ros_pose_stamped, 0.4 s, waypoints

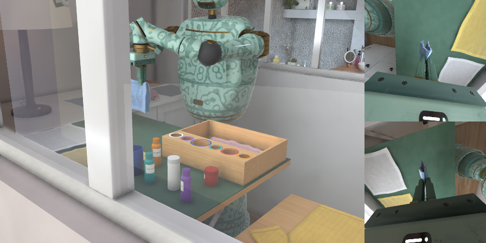R 473 -222 216, -1 0 -100, -100 1 1, 6. L 473 -33 215, -1 -1 -100, 100 -2 -1, 4. Base. Camera 1484 1094 517, -71 -64 -30, -67 74 1
right_pose: {position: {x: 0.4726, y: -0.2222, z: 0.2164}, orientation: {x: 0.703, y: -0.711, z: -0.002, w: 0.002}}
right_gripper: {position: 0.0057}
left_pose: {position: {x: 0.4731, y: -0.0326, z: 0.2154}, orientation: {x: 0.713, y: 0.701, z: -0.004, w: 0.000}}
left_gripper: {position: 0.0040}
base: {forward: 0.0000, left: 0.0000, turn_left: 0.000}

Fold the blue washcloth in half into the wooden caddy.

right_pose: {position: {x: 0.4786, y: -0.1565, z: 0.2226}, orientation: {x: 0.706, y: -0.708, z: -0.003, w: 0.002}}
right_gripper: {position: 0.0071}
left_pose: {position: {x: 0.4781, y: 0.0327, z: 0.2220}, orientation: {x: 0.711, y: 0.703, z: -0.004, w: -0.002}}
left_gripper: {position: 0.0000}
